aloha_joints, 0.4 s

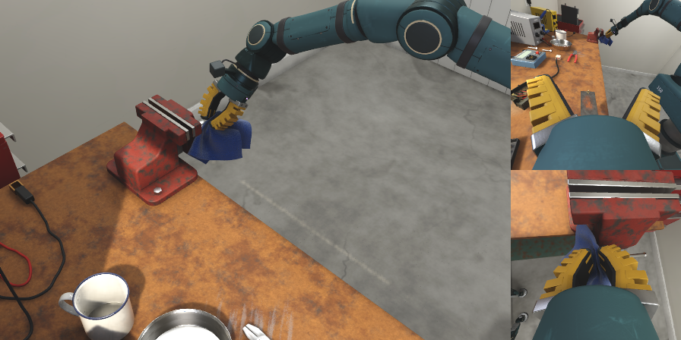R joints 71 50 -10 49 53 49 68, 356 -864 993, 65 -20 -74, 0 -97 26, 9. L joints 14 43 3 106 62 74 35, 519 73 1089, -5 -99 -11, -100 4 5, 87. Torso joints 177. Camera 981 -98 1756, -51 -53 -68, -71 71 -1
[0.251, 0.748, 0.045, 1.854, 1.082, 1.285, 0.616, 1.00, 1.231, 0.879, -0.173, 0.855, 0.930, 0.860, 1.190, 0.10, 0.177]

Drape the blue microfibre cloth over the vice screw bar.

[0.251, 0.748, 0.045, 1.854, 1.083, 1.285, 0.616, 1.00, 1.233, 0.891, -0.178, 0.828, 0.925, 0.873, 1.203, 0.19, 0.176]
